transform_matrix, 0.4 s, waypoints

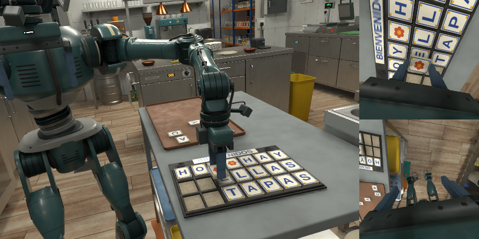R 412 -61 302, 0 0 -100, 0 -100 0, 110. L 577 253 52, -1 0 -100, 91 -41 0, 51. Base. Camera 1008 -114 404, -79 50 -36, 56 82 -9
right matrix: 1.000 0.000 0.000 0.412 0.000 -1.000 -0.001 -0.061 0.000 0.001 -1.000 0.302; gripper: 0.110
left matrix: 0.411 0.912 -0.005 0.577 0.912 -0.411 -0.004 0.253 -0.005 -0.003 -1.000 0.052; gripper: 0.051
base: 0.000 0.000 0.000

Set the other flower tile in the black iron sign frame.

right matrix: 1.000 0.000 0.000 0.412 0.000 -1.000 0.000 -0.061 0.000 0.000 -1.000 0.302
left matrix: 0.403 0.915 0.001 0.617 0.915 -0.403 0.003 0.206 0.003 0.000 -1.000 0.042; gripper: 0.041
